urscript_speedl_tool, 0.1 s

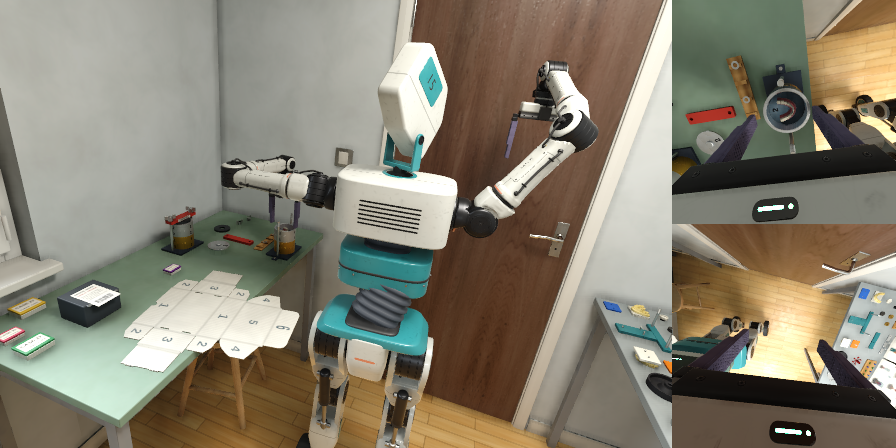R 651 209 1225, 0 100 0, 96 0 -28, 128. L -171 626 1512, 0 100 0, 93 0 -38, 103. Base. Camera 1566, 3 38 93, 100 -9 0

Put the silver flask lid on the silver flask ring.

speedl(in_tool([0.000, 0.000, 0.000, 0.00, 0.00, 0.00]), a=5) # right
rq_move(0) # right
speedl(in_tool([-0.079, -0.192, -0.050, 0.00, 0.00, 0.00]), a=5) # left
rq_move(49) # left
set_base([0.000, 0.000, 0.00])
